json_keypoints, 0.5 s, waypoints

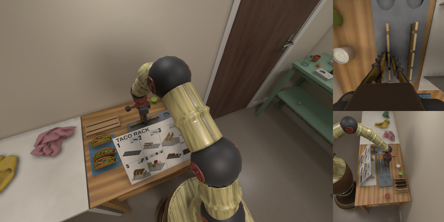R 613 171 48, 0 0 -100, -99 -16 0, 18. Base. Camera 50 175 888, 58 -16 -80, -26 -97 0
{"arm": {"points": [612.6, 170.5, 167.7, 631.6, 173.7, 47.8, 594.1, 167.7, 47.7]}, "base": [0.0, 0.0, 0.000]}

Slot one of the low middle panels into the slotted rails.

{"arm": {"points": [629.8, 151.2, 237.7, 648.1, 157.3, 117.8, 612.1, 145.0, 117.7]}, "base": [0.0, -0.1, 0.000]}
